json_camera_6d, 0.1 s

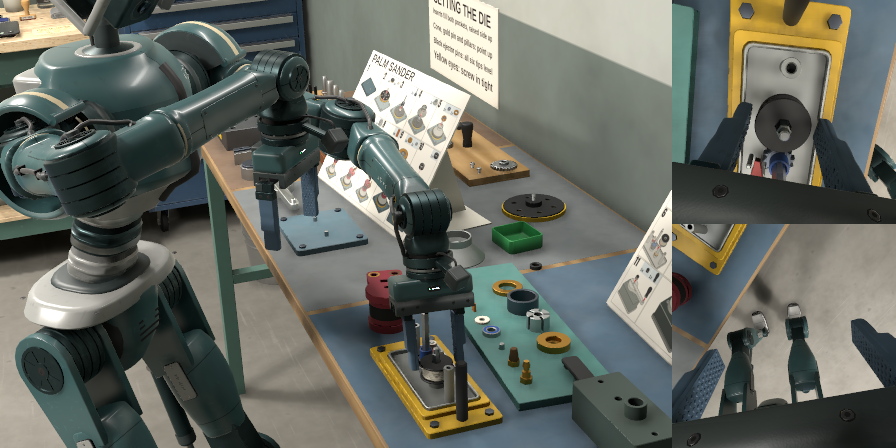R -60 -1 1474, 6 92 39, -40 38 -84, 110. L 141 188 1524, 10 98 19, -98 12 -13, 54. Base. Camera 832, -6 -92 -39
{"right": {"position": [-0.060, -0.001, 1.474], "rotation": [0.916, 0.103, -0.387, -0.396, 0.380, -0.836], "gripper": 0.110}, "left": {"position": [0.141, 0.188, 1.524], "rotation": [0.152, 0.175, -0.973, -0.984, 0.124, -0.132], "gripper": 0.054}, "base": [0.000, 0.000, 0.000]}

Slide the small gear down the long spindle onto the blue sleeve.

{"right": {"position": [-0.060, -0.001, 1.474], "rotation": [0.916, 0.103, -0.387, -0.396, 0.380, -0.836], "gripper": 0.110}, "left": {"position": [0.140, 0.165, 1.514], "rotation": [0.153, 0.176, -0.973, -0.983, 0.124, -0.132], "gripper": 0.054}, "base": [0.000, 0.000, 0.000]}
